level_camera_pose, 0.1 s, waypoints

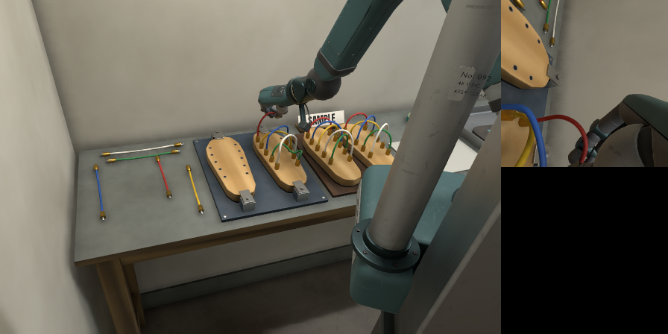R 94 506 894, 14 81 56, -92 -10 37, 0, tips 16 39 124, 21 53 124, 4 50 122. Base. Camera 612, 4 61 79, 100 -6 0
R524627473514581556408490537000t500500500i500500500m500500500 B500500500

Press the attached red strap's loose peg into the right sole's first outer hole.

R525627471507586550417477550000t501501499i500497499
